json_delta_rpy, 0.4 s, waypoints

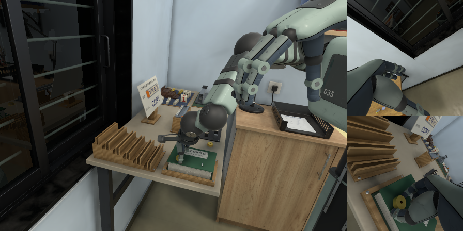R 509 -141 885, 0 0 -100, -10 -99 0, 15, tips 12 20 105, 13 59 105, 5 36 58, -8 34 52. L 493 243 1244, 0 0 -100, -100 0 0, 81, tips 13 10 103, 18 -89 104, 3 -89 105, -11 -90 102. Base. Camera 661 472 1315, -17 -90 -40, -99 15 8

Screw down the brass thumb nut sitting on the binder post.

{"right": {"position": {"x": -0.3, "y": 0.5, "z": 1.2}, "rotation": {"roll": 0.2, "pitch": -0.2, "yaw": 52.8}, "grip": 0.27, "thumb": {"thumb_x": 0.1, "thumb_y": -4.7, "thumb_z": 0.0}, "index": {"index_x": 0.0, "index_y": 3.6, "index_z": 0.0}, "middle": {"middle_x": 0.0, "middle_y": 0.5, "middle_z": 3.5}, "ring": {"ring_x": 0.0, "ring_y": 0.0, "ring_z": 2.6}}, "left": {"position": {"x": -0.1, "y": -0.4, "z": 0.2}, "rotation": {"roll": 0.1, "pitch": -0.1, "yaw": 0.0}}}
